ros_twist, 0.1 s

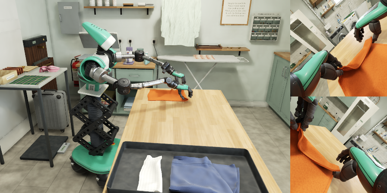R 770 -127 184, 33 9 -94, 89 29 34, 36, tips 15 21 124, 21 72 126, 4 73 125, -13 73 122, -28 74 109. L 737 48 211, 29 -9 -95, -90 30 -31, 1, tips 14 -35 125, 21 -53 126, 1 -50 126, -13 -47 121, -28 -49 109. Base. Camera 672 -1921 879, -12 92 -37, 99 13 0

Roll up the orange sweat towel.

right_twist: {linear: {x: 0.000, y: 0.000, z: 0.000}, angular: {x: 0.00, y: 0.00, z: 0.00}}
right_gripper: {position: 0.036}
right_thumb: {thumb_x: 0.000, thumb_y: 0.000, thumb_z: 0.000}
right_index: {index_x: 0.000, index_y: 0.000, index_z: 0.000}
right_middle: {middle_x: 0.000, middle_y: 0.000, middle_z: 0.000}
right_ring: {ring_x: 0.000, ring_y: 0.000, ring_z: 0.000}
right_little: {little_x: 0.000, little_y: 0.000, little_z: 0.000}
left_twist: {linear: {x: 0.078, y: 0.033, z: -0.037}, angular: {x: -0.03, y: -0.05, z: 0.07}}
left_gripper: {position: 0.000}
left_thumb: {thumb_x: 0.000, thumb_y: 0.000, thumb_z: 0.000}
left_index: {index_x: 0.000, index_y: 0.000, index_z: 0.000}
left_middle: {middle_x: 0.000, middle_y: 0.000, middle_z: 0.000}
left_ring: {ring_x: 0.000, ring_y: 0.000, ring_z: 0.000}
left_little: {little_x: 0.000, little_y: 0.000, little_z: 0.000}
cmd_vel: {linear: {x: 0.000, y: 0.000}, angular: {z: 0.00}}
